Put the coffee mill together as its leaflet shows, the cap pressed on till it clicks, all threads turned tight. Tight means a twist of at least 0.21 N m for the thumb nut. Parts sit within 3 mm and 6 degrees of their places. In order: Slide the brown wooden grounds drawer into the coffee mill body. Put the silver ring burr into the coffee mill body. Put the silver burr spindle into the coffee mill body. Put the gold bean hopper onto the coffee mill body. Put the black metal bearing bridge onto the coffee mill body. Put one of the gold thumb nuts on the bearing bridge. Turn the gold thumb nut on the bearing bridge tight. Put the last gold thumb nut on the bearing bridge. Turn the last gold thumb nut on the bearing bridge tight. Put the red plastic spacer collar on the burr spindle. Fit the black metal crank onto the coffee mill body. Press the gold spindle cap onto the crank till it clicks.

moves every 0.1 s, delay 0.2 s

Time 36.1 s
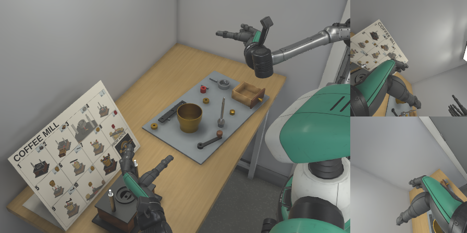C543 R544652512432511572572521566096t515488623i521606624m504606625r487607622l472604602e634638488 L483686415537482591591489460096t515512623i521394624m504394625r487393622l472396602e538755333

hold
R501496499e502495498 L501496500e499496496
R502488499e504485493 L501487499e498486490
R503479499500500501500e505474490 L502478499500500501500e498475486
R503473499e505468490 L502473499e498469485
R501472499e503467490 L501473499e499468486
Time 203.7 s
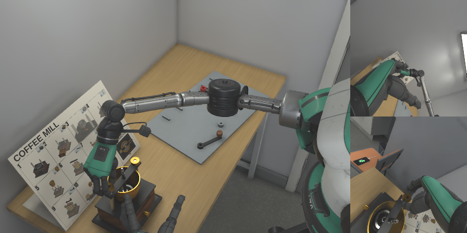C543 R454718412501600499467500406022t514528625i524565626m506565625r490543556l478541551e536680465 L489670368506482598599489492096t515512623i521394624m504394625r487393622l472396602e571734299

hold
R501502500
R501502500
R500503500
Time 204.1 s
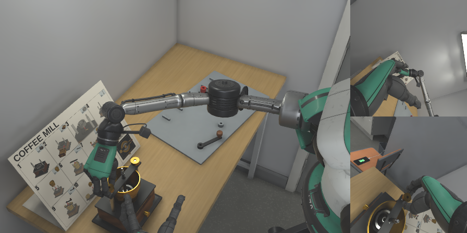C543 R453719412501600499467500406021t515529625i524565626m506565625r490543556l478541551e536680465 L489670368506482598599489492096t515512623i521394624m504394625r487393622l472396602e571734299

R500503500
R500504500
R500504500
R500504500
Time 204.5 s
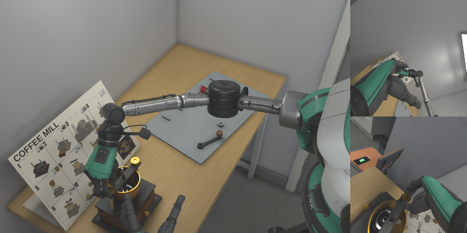C543 R454721412501600499467500406021t515529625i524565626m506565625r490543556l478541551e536681465 L489670368506482598599489492096t515512623i521394624m504394625r487393622l472396602e571734299

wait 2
Rt502513497i499492498m500496499
Rt502514496i499491497
R500500500
hold
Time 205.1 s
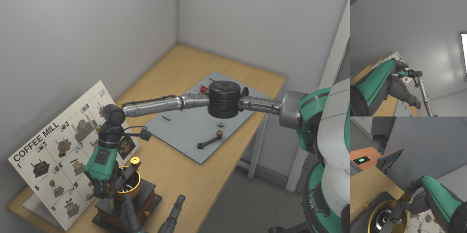C543 R454722412501600499467500406021t515529625i524565625m506564625r490543556l478541551e536681465 L489670368506482598599489492096t515512623i521394624m504394625r487393622l472396602e571734299

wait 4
R500500499501508500500t502511497i499493498m500497499
R500501499501517500500t501504499i500498499m500499499
R500500500500530500500t500501500i500501500m500501500
R500500500500542500500t500501500
R500500499500547500500
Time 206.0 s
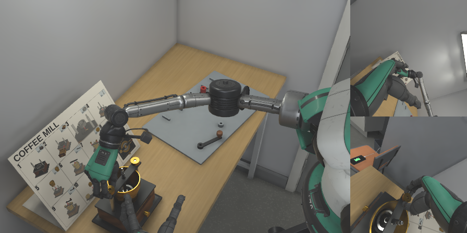C543 R454722412501600500456501410022t514528625i524564625m506564625r490543556l478541551e537682468 L489670368506482598599489492096t515512623i521394624m504394625r487393622l472396602e571734299

R500499499500548500500m500499500
R500499499500549500500i500499500m500499500e499488500
R500499499500551500500t502502500
R500499499500552500500t502503499
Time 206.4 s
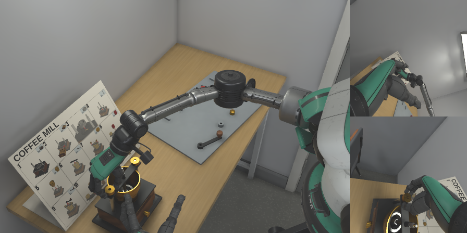C543 R454722412501600500412501453024t513527625i524566625m506565625r490543556l478541551e541680475 L489670368506482598599489492096t515512623i521394624m504394625r487393622l472396602e571734299

R500500499501552499500
R499500499501552499500e482494462
R500500499501551499500t502504500m500499500
R500499500501551499500t502503500i499499500r500498505l500498504
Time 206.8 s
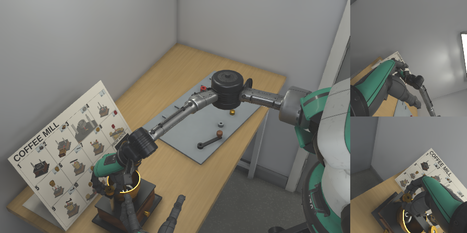C543 R454722412501600499403501524023t514527625i524565625m506565625r490543556l478541551e537677469 L489670368506482598599489492096t515512623i521394624m504394625r487393622l472396602e571734299

R501500500501551499500t501505499i499498499r500499505l500499505
R501500499502537499500t500502500i500499500m500499500r500500502l500500502
R502500498502516499500t500499500i501501500m500501500r500500498l500501498
R502499499501486500500t500498500i501502501r500501498l500501498e502497514
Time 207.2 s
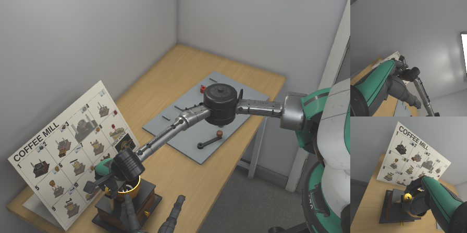C543 R453722412500600499443501582023t515526625i524564625m506565626r490541560l478540554e531676450 L489670368506482598599489492096t515512623i521394624m504394625r487393622l472396602e571734299

R501499500500460500500t500497500i500503500m500501499r500500498
R501499501500446500500t500496500i500503500m500501499r500500498l500501499
R501500501500443500500t500497500i500503500m500502500r500500498e517500553
R501499500500442500500t500499500i500503500m500502500r500500499l501500499
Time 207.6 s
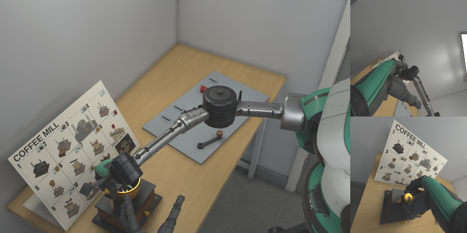C543 R453722411500600500434499575026t515525625i525566626m506567626r490542558l478541553e532675453 L488670368506482598599489492096t515512623i521394624m504394625r487393622l472396602e571733299

R500499500500442500500r500498503l500500502
R500498500499444500500i499501500r500499506l501497503
R500499501499448500500r500499506l500499503e511505517
R499499502499450500500t500501500r500500503l501497504
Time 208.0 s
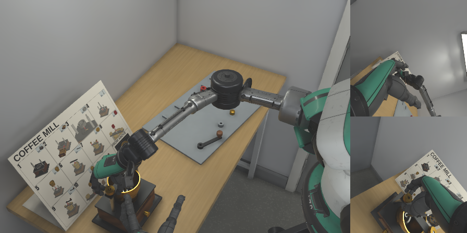C543 R454722411500600502400500502032t515523625i524570626m506569625r490541557l478542552e538677472 L489670368506482598599489492096t515512623i521394624m504394625r487393622l472396602e571734299

R499499501499451500500i500499500r500500502
R499499500499451500500t500505500i500496500m500497500r500500503l501499504
R499500500499450500500t501505499i500497499m500498499
R500500500499451500500t500503500i500497500m500498500r500500502
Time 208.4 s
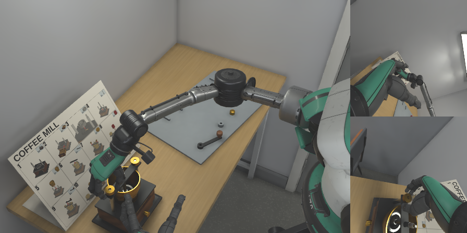C543 R454722412500600502424501435031t515524625i524570626m506569625r490540563l478538557e541679475 L489670368506482598599489492096t515512623i521394624m504394625r487393622l472396602e571734299

R501500499499466500500t500504499i500498500m500499500
Rt501511497i500495499m500496499r500500499l500501499
R500500500500514500500t501519494i499492497m500492497r500500497l501500497e506499515
R499499500500538500500t501519494
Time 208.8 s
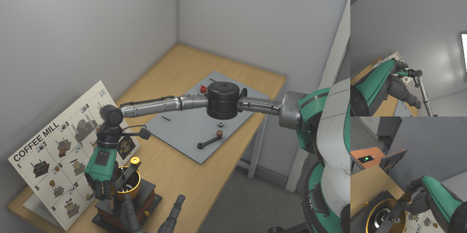C543 R454722412499600500477500403026t515526625i524566626m506567625r490540566l479539560e535681462 L488670368506482598599489492096t515512623i521394624m504394625r487393622l472396602e571734299

R500499499500549500500t501518495i499493498r500500497l501500497
R500498499499550500500r500500497l501500497
R500498498499549500500
R500499498499549501500t502515496r500500497l500500498
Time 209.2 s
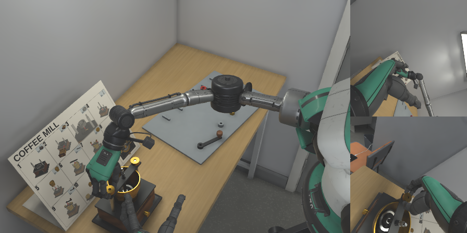C543 R454722412500600501441501419020t515529624i524565625m506564624r490540563l479539557e539680472 L489670369506482598599489492096t515512623i521394624m504394625r487393622l472396602e571734299

R499499498500550501500t503513497i499495499m500496499l500500498
R499499498500553500500t504512497i499496499m500497499r500501497l500501498
R499499498500556500500t504511497
R499499499501558500500t504509497i499497499m500498499l500501499
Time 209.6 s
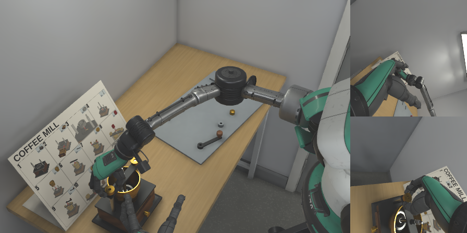C543 R454722412500600500403500477021t513529624i524564625m506564624r490540559l479539554e541677475 L489670368506482598599489492096t515512623i521394624m504394625r487393622l472396602e571734299

R499499499501559499500t504508498r499501499l500501499e480495451
R500499499501559499500i499498499
R500499499501555500500t503507499m500498500r500501499
R501500499501536500500t501503500i500499500m500499500r501500500
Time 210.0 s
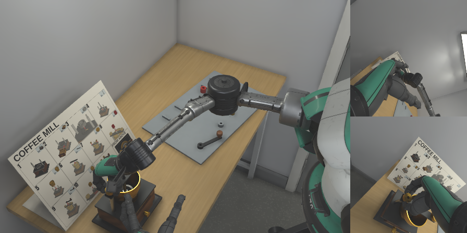C543 R454722412500600499416500555021t514528624i524564625m506565624r490541557l479540552e534676461 L489670368506482598599489492096t515512623i521394624m504394625r487393622l472396602e571734299

R501499499501516499500t500499500i501500500m500501500l500499501
Rt500498500i500501500
Rt500498500i500502500m500501500
Rt500498500m500501500
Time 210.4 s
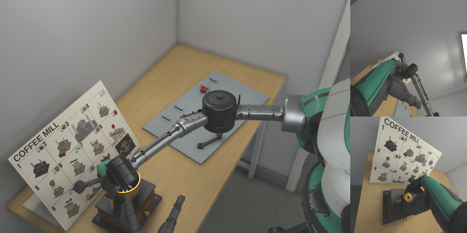C543 R453722412499600500456500590023t514528624i524565625m506566625r491541557l479540552e530676445 L489670368506482598599489492096t515512623i521394624m504394625r487393622l472396602e571733299

hold
R500500500
hold
R500500500500488500500
R500500500500466500500t500499500i500501500r499499502l501500501e507498539
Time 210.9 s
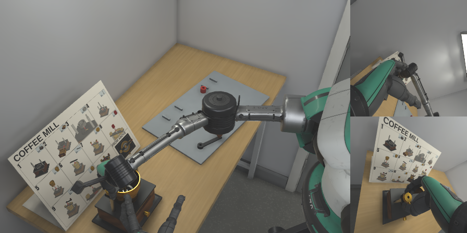C543 R454722411500600500456500590027t514526624i524568625m506568625r491541557l478540552e530676444 L489670368506482598599489492096t515512623i521394624m504394625r487393622l472396602e571733299

R500499501500449500500l501500502
R501499501500443500500
R501499501500442500500t501499500r500500502l500500502e519501549
R500499500499442500500i500501500m500501500r500500504l500499502
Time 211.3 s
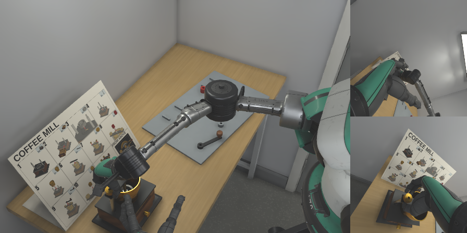C543 R453722411500600501418500557029t514525624i524568625m506568625r490540559l479540554e532676457 L489670368506482598599489492096t515512623i521394624m504394625r487393622l472396602e571734299

R500498500499444501500l500499503
R500499501499447501500r500501504
R500499501499449500500r500500502
R499499501499450500500r500500502l501500502
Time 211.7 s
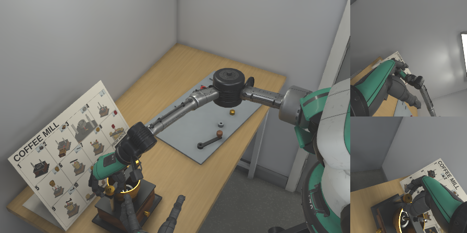C543 R454722411500600501402500480030t515524624i524569625m506569625r490540563l479539557e539677473 L489670368506482598599489492096t515512623i521394624m504394625r487393622l472396602e571734299

R499499500499451500500t500501500i500499500m500499500r500499502l500500502
R499500500499451500500t500505500i500496500m500496500e488504477
R500500500499449500500r500500501
R500499500499460501500t500501500i499500500m500501500
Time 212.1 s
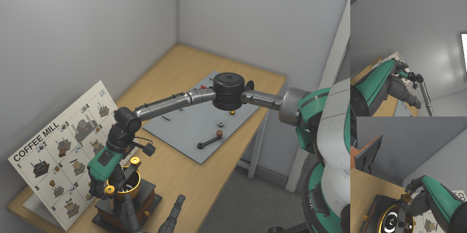C543 R454722412500600501439501421029t515525624i524569625m506569625r490540566l479539559e540681473 L489670368506482598599489492096t515512623i521394624m504394625r487393622l472396602e571734299

R501500498499479500500t501505499i499499500m500500499r500500499l501501499
R500500499500506500500t501513496i499496498m500496498r500500497l501501498
R500499500501532500500t502520494i499492498m500492497l501501497
R500499500500547500500r500500497e519497540
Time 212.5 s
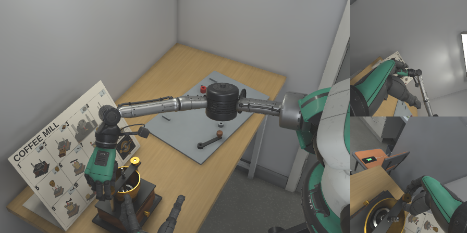C543 R454722412500600500479500402026t515526625i523566625m506567624r490540566l479539559e534680461 L489670368506482598599489492096t515512623i521394624m504394625r487393622l472396602e571734299

R500498499499550501500i499492498m500494498r500500497l500500498
R500498498499549501500t502518495r500500497l500500498
R500499498499549500500i499491498r500500497l500500498
R500499498499550500500t503518495i499492498m499493498r500500497l500501498
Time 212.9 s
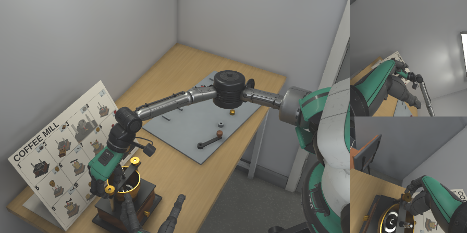C543 R454722412500600501425501434020t515529624i523565625m506564624r490540562l479540556e540679474 L489670368506482598599489492096t515512623i521394624m504394625r487393622l472396602e571734299

R500499498500552500500t505517495i499493498m499494498l500501498
R499499498501555500500t505515496i499494499m500495499r500501497l500501498
R499499498501558500500t505513497i499495499l500501498
R499499498501559500500t505512497i499496499m500496499
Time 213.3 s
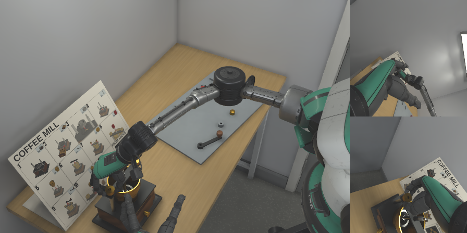C543 R454722412500600500400500500020t513529624i524564625m506564624r490540559l479541553e540676474 L489670368506482598599489492096t515512623i521394624m504394625r487393622l472396602e571734299

R500499498501558500500t505510498m500497499r499501499l500501499
R500500498501557499500t505509498i499497499m500498499e484498439
R500500499501543499500t502504499i500499499m500499499r500501500
R501500499501521500500t499500500i501500500m500499500r501499500l500499500
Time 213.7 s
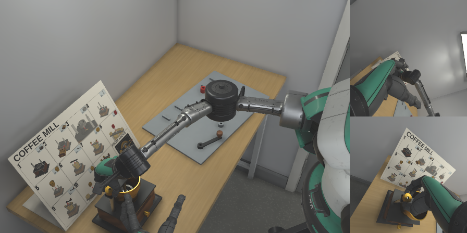C543 R454722412499600500432500574021t514529624i523564625m506564624r490541556l478542551e533676457 L489670368506482598599489492096t515512623i521394624m504394625r487393622l472396602e571734299

R501500500500490500500t499498500i500501500m500499500
R500499500500463499500t499498500i500501500m500501500
R500500500501447499500t500497500i500502500e514499553
R501500500501442500500t500497500i500503500m500502499
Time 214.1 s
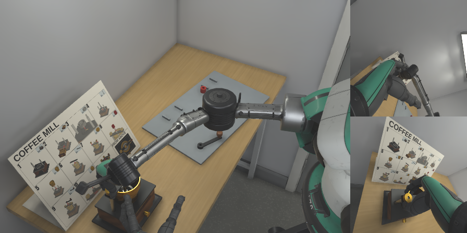C543 R453722412499600500443500582024t514527624i524566625m506566625r491541557l478541551e530676447 L488670368506482598599489492096t515512623i521394624m504394625r487393622l472396602e571733299

R501499501500442500500t500497500
R501499501500442500500t500499500
R500499501499444500500t501500500m500501501r499500503l500500501e516503529
R500499501499447500500t501500500i500501500r500499504l501499505
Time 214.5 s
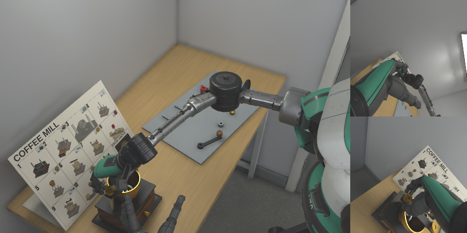C543 R454722411500600501401500515030t513524624i524568625m506568624r491540556l478541551e537676468 L489670368506482598599489492096t515512623i521394624m504394625r487393622l472396602e571734299

R499499502499450500500r500500507l501499504
R499500501500452500500t501500500r500500505
R499500501500452500500l501498503
R500501501499450500500r499500502
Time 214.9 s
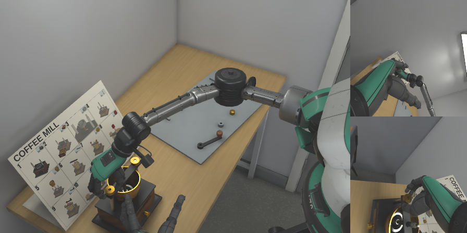C543 R454722411500600501418501443030t514524624i524569625m506569625r491540562l479540555e541678475 L489670368506482598599489492096t515512623i521394624m504394625r487393622l472396602e571734299

R500501500499450500500t500501500i500499500m500499500r500500503l500500504
R500500499499463500500t500504500i500496500m500496500r500500502
R501499498500482500500
Rt501500500i500499500m500499500
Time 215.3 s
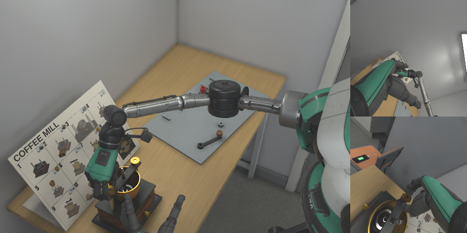C543 R453722412500600500473500404030t515524624i524569625m506568625r490540566l479539559e536681466 L489670368505482598599489492096t515512623i521394624m504394625r487393622l472396602e571734299

Rt500505499m500500499r500500499l500500499
R500500500500500500500t501511497i499498499m500497498r500500497l500500497
Rt502518495i499493498m500493497
Rt502519495i499493498m500493498r500500497l501500497
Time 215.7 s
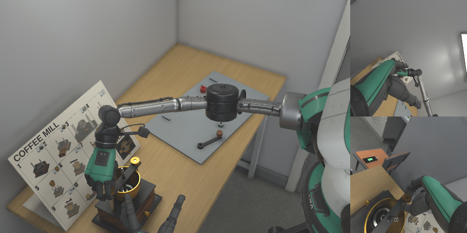C543 R454722412499600501481500402026t515526624i524567625m506566625r490540566l479539559e534681460 L489670368506482598599489492096t515512623i521394624m504394625r487393622l472396602e571734299

R500499499500501500500i499493498m500493498r500500497l501501498
R500499499500517500500t501518495r500500497l501501498e508500520
R500499499500537500500r500500497l500500498
R500499499500548500500r500500497l500500498
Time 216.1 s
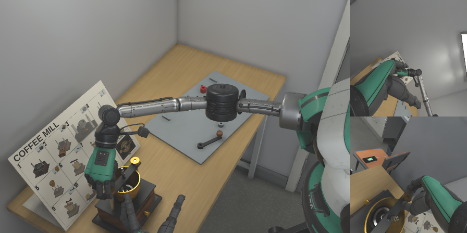C543 R453722412500600501479501402021t515528624i523565624m506564624r490540562l479540556e534681460 L489670368506482598599489492096t515512623i521394624m504394625r487393622l472396602e571734299

R500499499499549500500t501516495i500495499m500495498l500500498
R500499498499549501500t502517495i500494499m500494498r500501498l500501498
R500499498499550501500l500501498
R500499498499550500500r499501499
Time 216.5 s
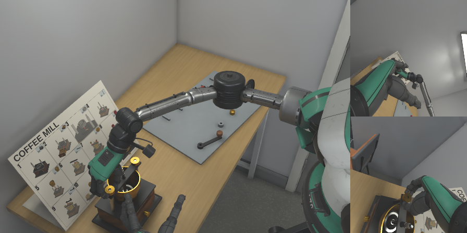C543 R454722412500600501423501436021t514528624i523565624m506564624r491540558l479540553e540680474 L489670368506482598599489492096t515512623i521394624m504394625r487393622l472396602e571733299

R500499498500553500500t504515496i499496499r499501499l500501499
R499499499501556500500t504514496m500494498
R499499499501558500500t505513497i499497499r500501499
R500500499500559500500t504512497m500495498r500501499e480495453
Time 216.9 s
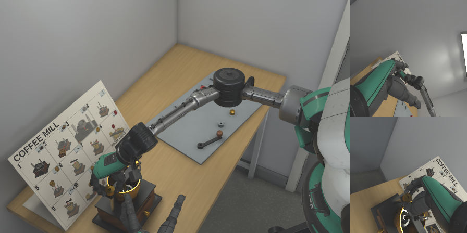C543 R454722412500600500400500504021t513529624i524564625m506565625r490541557l478542551e540677473 L489670368506482598599489492096t515512623i521394624m504394625r487393622l472396602e571733299

R500500499500559499500i499498499r500502499
R500500499501556499500t503509498m500495498r500501499
R501500499501538499500t501503500i500499500m500498500r500499500
Rt500499500i501500500m500500501
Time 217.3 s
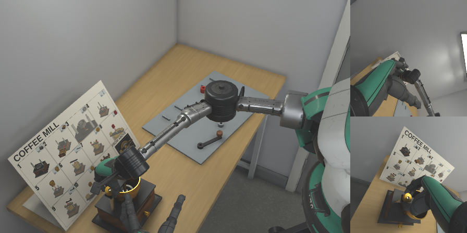C543 R454722412499600499436500577021t514529624i523565625m506565625r490543556l478542551e532676456 L489670368506482598599489492096t515512623i521394624m504394625r487393622l472396602e571733299

R501500500501485499500t500498500i500501500m500501500
R500500500501459499500t500498500i500502500e509498543
R501500501500445500500t500497500i500502500m500501499
R501499501500442500500
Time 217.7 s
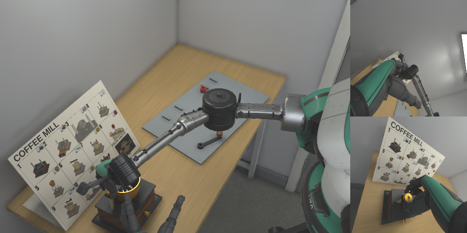C543 R453722411499600501440499580025t514527624i524566625m506567625r490541556l478542551e531676448 L488670368506482598599489492096t515512623i521394624m504394625r487393622l472396602e571733299

R501499501500442500500e519502545
R500499501500443500500i500501500r500499502l500499502
R500499501500445500500m500501500r500499506l501498503
R499499501499448500500t501499500i500501500l501498506
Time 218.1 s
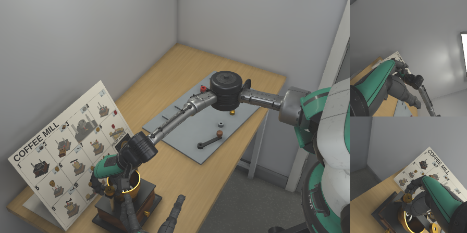C543 R454722411500600501401500511028t514525624i524568625m506568625r490541556l478542551e537676469 L489670368506482598599489492096t515512623i521394624m504394625r487393622l472396602e571734299

R499499502499450500500i500501500l500500504
R499499502499451500500r500500502l500500503
R499500501499451500500t500503500i500498500m500497500r500500504l500499503
R499500500499450500500t500504500i500496500m500496500
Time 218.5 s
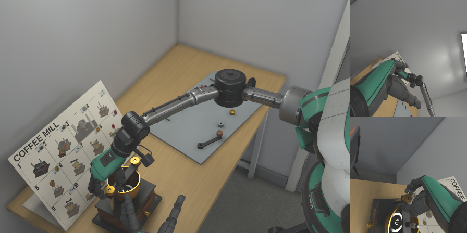C543 R454722411500600501420501441030t515524624i524569625m506569625r490540562l478540557e541679475 L489670368506482598599489492096t515512623i521394624m504394625r487393622l472396602e571733299

R500500500500452500500
R501500499500467500500t500501500i500501500m500501500
R501500499500489500500t501507498i499499499m500499499r500500499l500500499e495496489
R500500500500517500500t501515496i499496499m499495498r500500497l501500497
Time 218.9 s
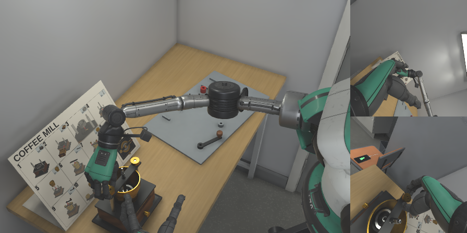C543 R453722412499600501475501403025t515526624i524566625m506566625r490540566l478539559e536682465 L489670368506482598599489492096t515512623i521394624m504394625r487393622l472396602e571734299

R500499501500539500500t502520494i499493498m499492497
R501499500499549500500m500494498r500500497l501501497e517495537
R501498498499550500500t503517495i499492498m500494498r500500497l501501497
R501498497499549500500i499491498
